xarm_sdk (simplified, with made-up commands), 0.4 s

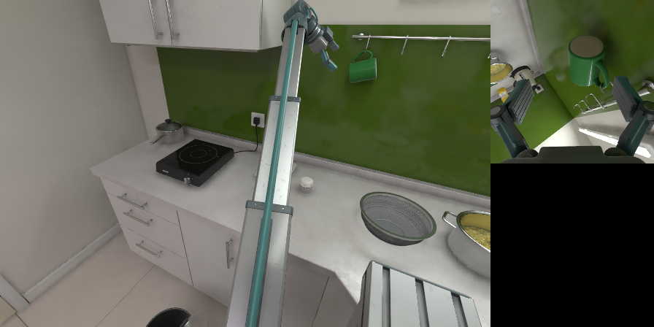R 136 -912 1386, -58 -54 -61, 18 -81 56, 96. Base. Head -62 32. Camera -3 91 1503, 40 -75 -53, -88 -47 0
arm.set_servo_cartesian([136.0, -912.3, 1386.2, 137.5, 34.3, -15.1])
arm.set_gripper_position(850)
base.move(0.0, 0.0, 0.0)
head.move(-61.9, 32.0)

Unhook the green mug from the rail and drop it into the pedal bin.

arm.set_servo_cartesian([102.0, -962.4, 1364.3, 137.5, 34.3, -15.1])
base.move(0.0, 0.2, 0.0)
head.move(-61.9, 32.1)
